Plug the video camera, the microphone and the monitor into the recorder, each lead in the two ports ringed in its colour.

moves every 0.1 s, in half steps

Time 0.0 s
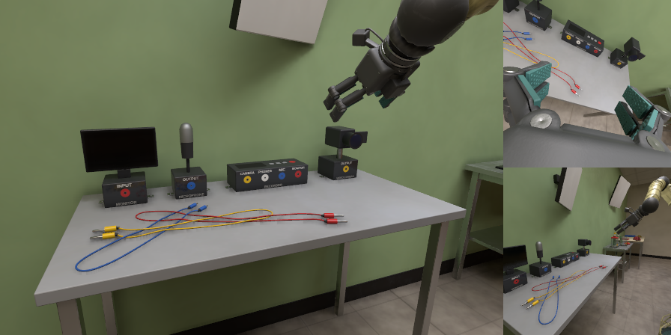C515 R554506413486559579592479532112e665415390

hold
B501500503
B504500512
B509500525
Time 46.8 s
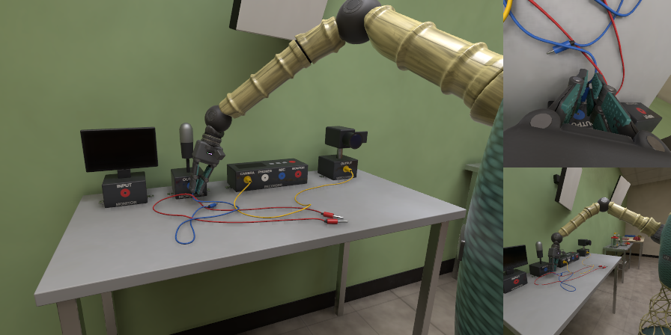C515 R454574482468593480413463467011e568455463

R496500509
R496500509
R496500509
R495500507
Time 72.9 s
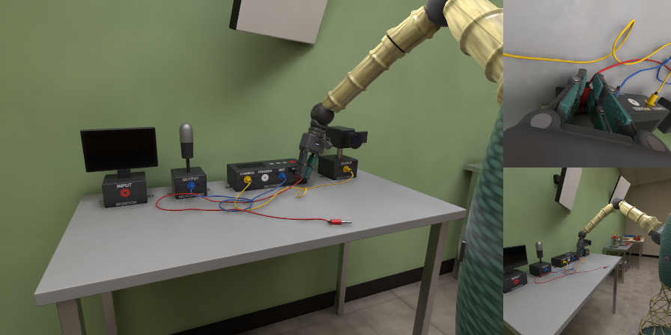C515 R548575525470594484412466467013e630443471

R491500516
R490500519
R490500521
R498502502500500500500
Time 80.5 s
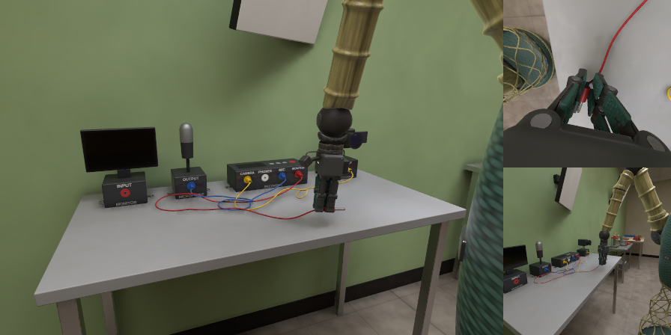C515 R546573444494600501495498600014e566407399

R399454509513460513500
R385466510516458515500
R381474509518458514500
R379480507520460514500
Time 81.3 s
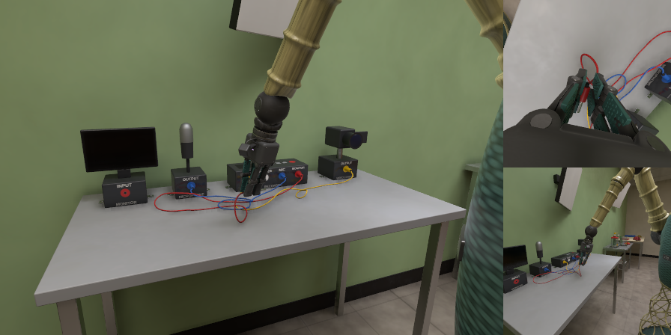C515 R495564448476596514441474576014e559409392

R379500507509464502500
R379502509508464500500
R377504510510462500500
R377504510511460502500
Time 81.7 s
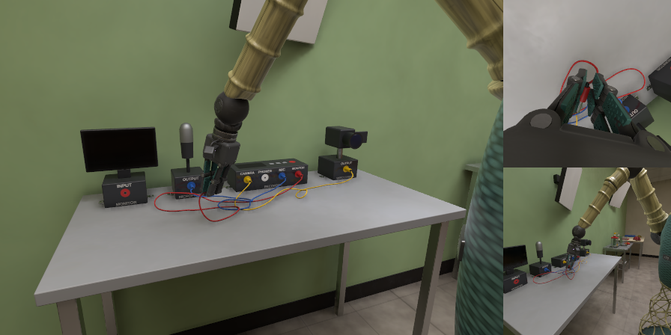C515 R468564449473595513422470554014e547418392

R379506511511460502500
R380508513511462502500
R378512514510460500500
R378514514508456500500
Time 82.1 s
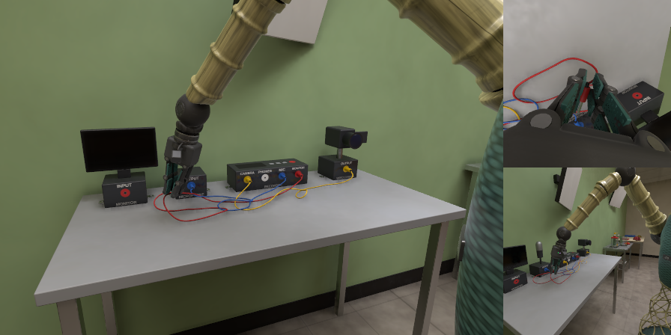C515 R441566452470595512409468526014e535430396

R380516515504454501500
R385520518498450502500
R394522520495448503500
R409524523491452506500
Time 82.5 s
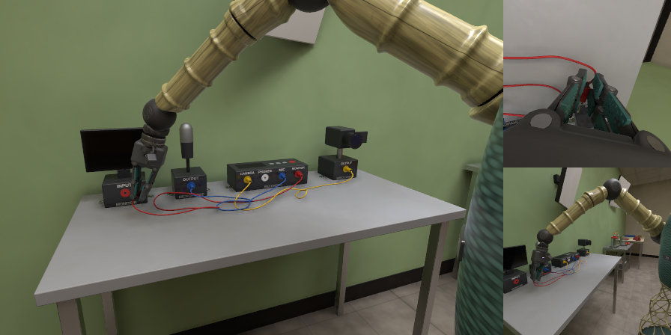C515 R417569455468595498406468491014e527447412

R433522522490458509500
R455520520490464510500
R474516522494474510500
R486514522498482509500
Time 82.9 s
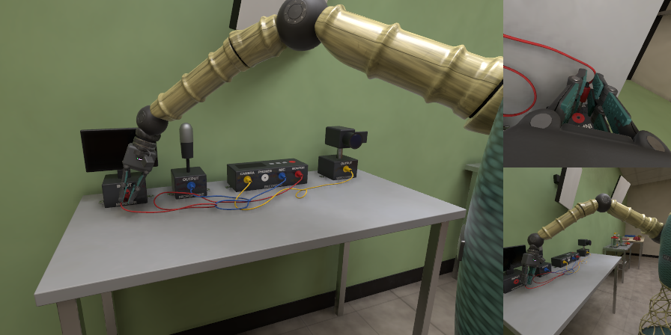C515 R408573459464592485413461470014e527463428

R494508512
hold
R500500500500500500500
hold
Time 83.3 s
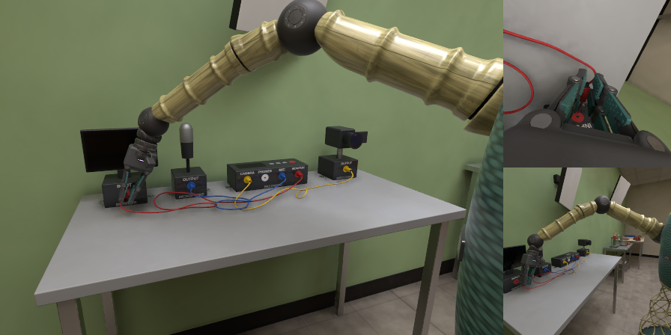C515 R407574460463592484414460468014e527466431

hold
R497502503
R493504504
R491504506
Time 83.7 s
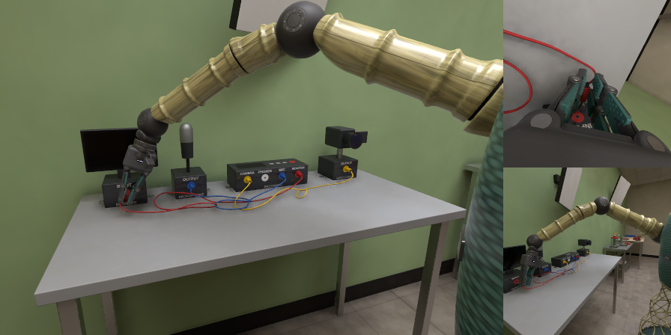C515 R406575461464592484414460468014e526467431

R494502508498498500500
R494500508
R494502510
R494504510
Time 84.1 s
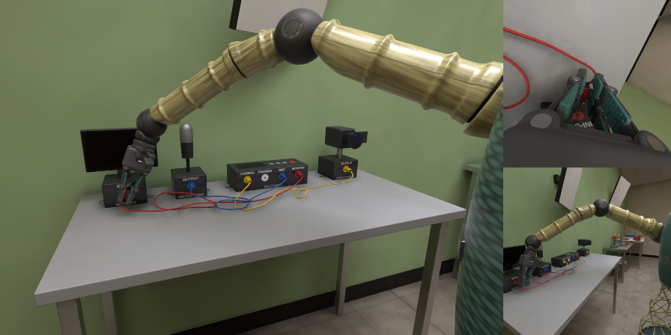C515 R405575463464591482414460468014e526471432

R496500509
R498498509
R496498509
R496500509
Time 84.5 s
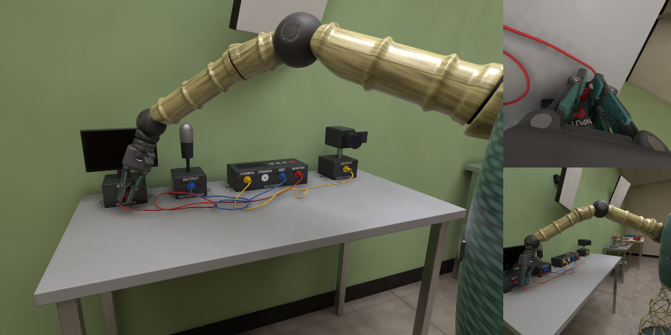C515 R404575465464592482414460468014e525472433

R494502512
R494502512
R494500510
R494500512
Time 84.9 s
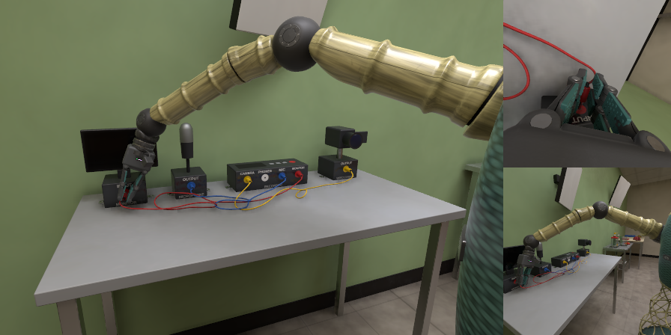C515 R403575467464592482414460468014e525474433

R493502514
R493502516
R491502516
R491502516
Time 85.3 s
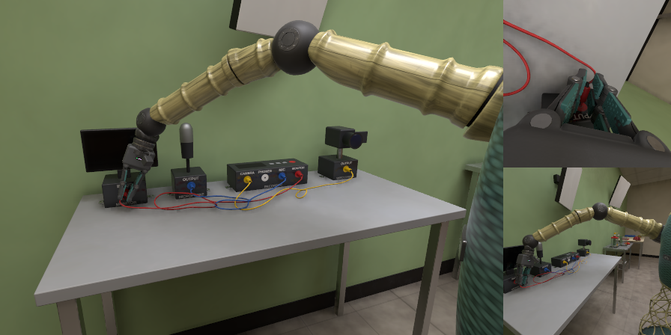C515 R403575468464592481414460468014e524476434

R490502519
R490504521
R488504521
R488504521
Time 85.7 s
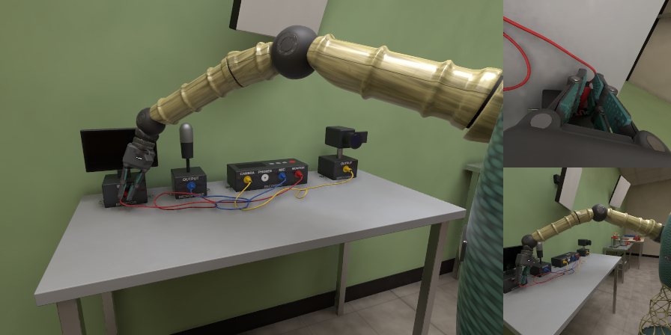C515 R402575470465592481414460468014e524479434

R488504521
R488504521
R490502521
R490502519
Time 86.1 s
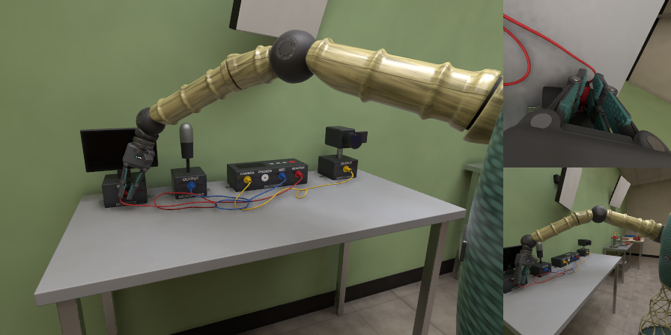C515 R402575472465592481414460468014e523481435

R490504521
R498504502500500502500
R498504500502500502500
hold
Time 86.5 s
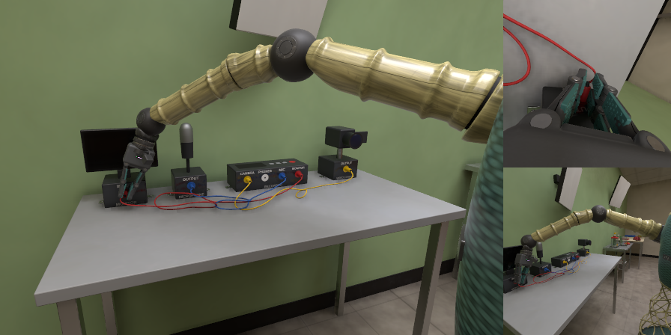C515 R402575472465591481414460468014e524480435

hold
hold
hold
R498502500504502501500
R500502498
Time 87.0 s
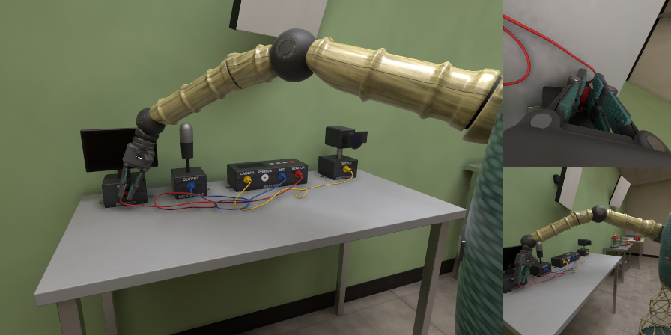C515 R402575472465592481414460468014e524480435

hold
hold
hold
R500500498500500500512
hold
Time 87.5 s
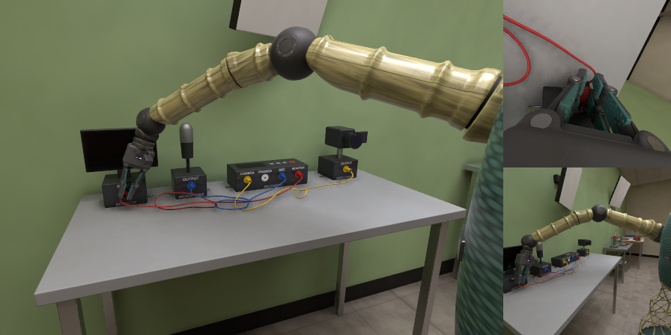C515 R402575472464592482414460468014e524479435

hold
R502494498
R510476491
R522456481502500502500
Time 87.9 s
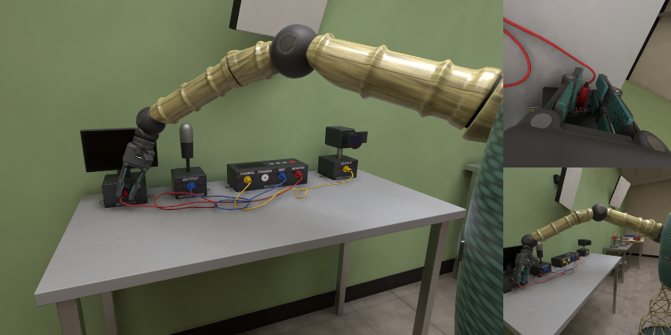C515 R402573471464592482414460468026e525476434

R534444459504500501500
R539440440508502498540
R539440421516504496540
R537442411524504497540
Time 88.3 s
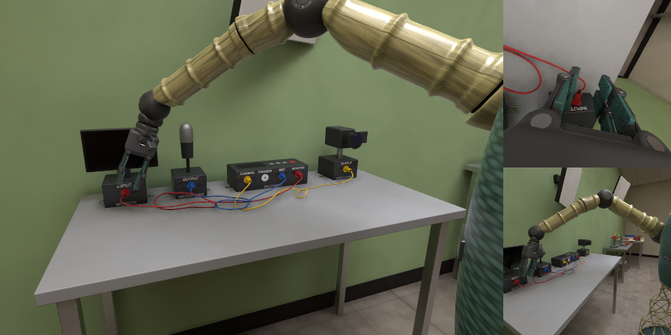C515 R410561458464593489414462467047e531453425

R532442408526504498533
R527444414524504499500
R524452427520504497500
R518456436514502497500
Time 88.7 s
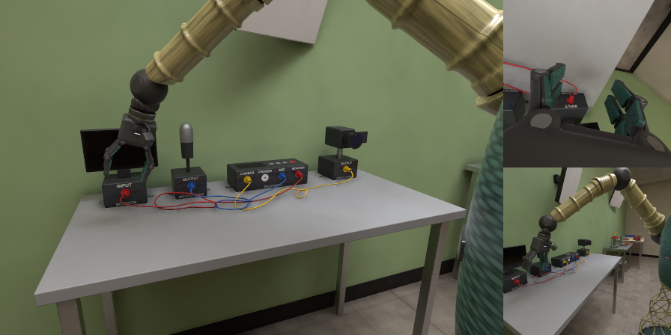C515 R417549440464593507412469463080e533433399

R515462447507502496500
R510470463506502499500e513474460
R504484481
R501496494
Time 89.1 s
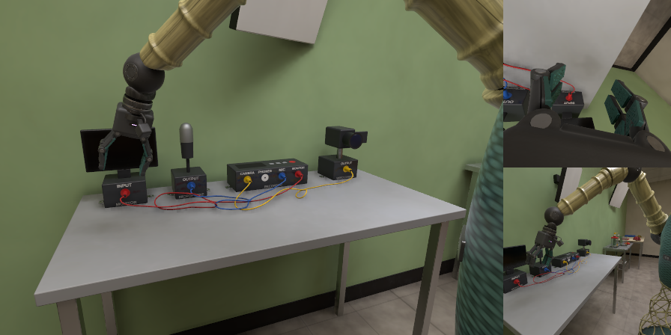C515 R420543432465593513412471463080e536427389

hold
hold
hold
hold
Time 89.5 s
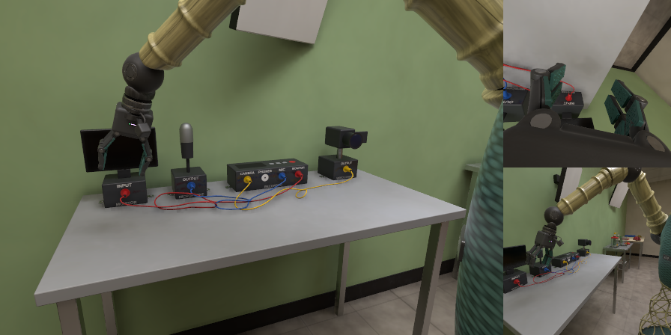C515 R420543432465593512412471463080e535427389

hold
hold
hold
hold
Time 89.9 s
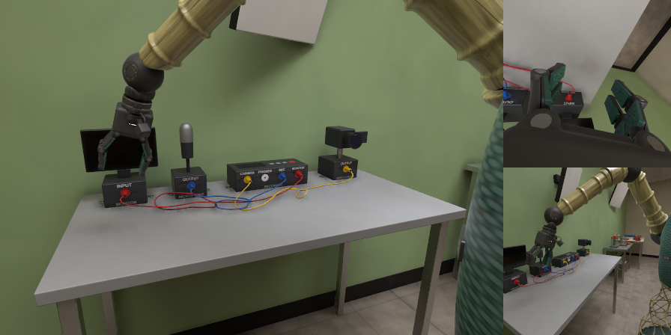C515 R419543432465593512412471463080e535427389

hold
hold
hold
hold
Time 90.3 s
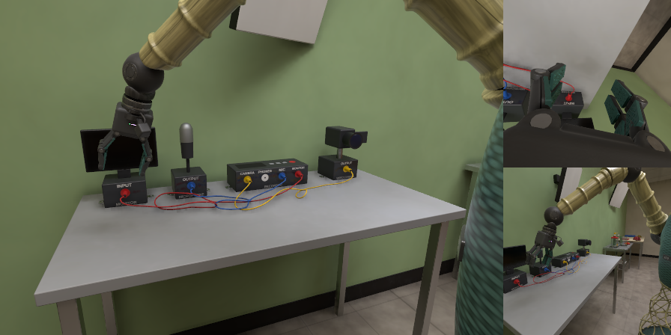C515 R419543432465593512412471463080e535427389

done
